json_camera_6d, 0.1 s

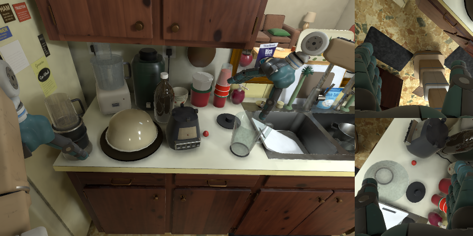R 300 -90 767, -54 56 63, -47 -82 32, 156, tips 0 -96 181, 43 93 184, 14 93 184, -14 93 184, -43 93 184. L -362 140 507, -5 78 62, 79 -35 51, 156, tips 0 97 180, 43 -93 183, 14 -93 183, -14 -93 183, -43 -93 183. Camera 699, 5 -78 -62
{"right": {"position": [0.300, -0.090, 0.767], "rotation": [-0.698, 0.119, -0.706, -0.469, -0.822, 0.325], "gripper": 0.156, "thumb": [0.000, -0.096, 0.181], "index": [0.043, 0.093, 0.184], "middle": [0.014, 0.093, 0.184], "ring": [-0.014, 0.093, 0.184], "little": [-0.043, 0.093, 0.184]}, "left": {"position": [-0.362, 0.140, 0.507], "rotation": [-0.617, -0.514, 0.595, 0.785, -0.354, 0.508], "gripper": 0.156, "thumb": [0.000, 0.097, 0.180], "index": [0.043, -0.093, 0.183], "middle": [0.014, -0.093, 0.183], "ring": [-0.014, -0.093, 0.183], "little": [-0.043, -0.093, 0.183]}}

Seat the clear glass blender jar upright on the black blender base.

{"right": {"position": [0.310, -0.081, 0.771], "rotation": [-0.695, 0.004, -0.719, -0.465, -0.765, 0.446], "gripper": 0.156, "thumb": [0.000, -0.096, 0.181], "index": [0.043, 0.093, 0.184], "middle": [0.014, 0.093, 0.184], "ring": [-0.014, 0.093, 0.184], "little": [-0.043, 0.093, 0.184]}, "left": {"position": [-0.362, 0.140, 0.507], "rotation": [-0.617, -0.513, 0.596, 0.785, -0.354, 0.508], "gripper": 0.156, "thumb": [0.000, 0.097, 0.180], "index": [0.043, -0.093, 0.183], "middle": [0.014, -0.093, 0.183], "ring": [-0.014, -0.093, 0.183], "little": [-0.043, -0.093, 0.183]}}
